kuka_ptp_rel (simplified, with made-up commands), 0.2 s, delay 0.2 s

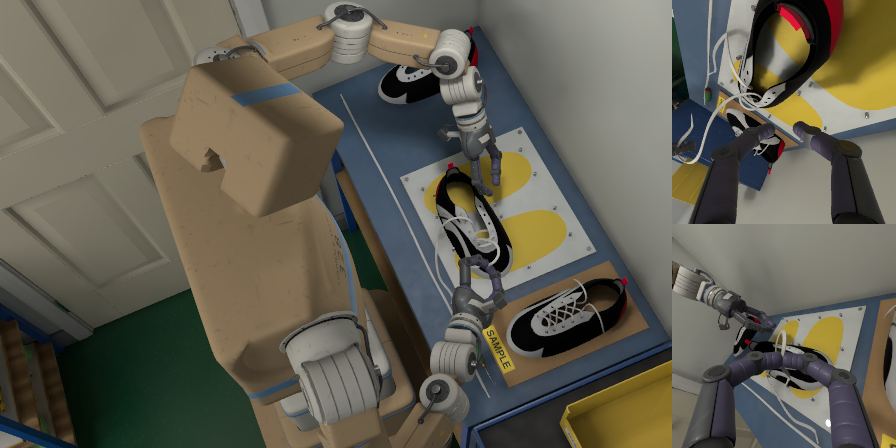R joints -8 30 -31 114 -16 -13 151, 369 -78 168, 64 71 -30, 43 -66 -62, 0, tips 0 -8 131, 0 4 131. L joints 64 22 -78 63 -58 6 -15, 462 91 119, 4 -57 -82, 74 57 -36, 20, tips 0 19 146, 0 -18 147. Torso joints 620. Base. Camera 51 -580 1660, 5 43 -90, 92 -37 -12

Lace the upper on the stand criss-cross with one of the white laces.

R: PTP_REL {A1 1.41, A2 -0.43, A3 -2.63, A4 -3.35, A5 0.13, A6 6.10, A7 -9.87}
L: PTP_REL {A1 -0.01, A2 0.02, A3 -0.01, A4 -0.04, A5 0.02, A6 0.03, A7 -0.05}
L: GRIP(19.8)
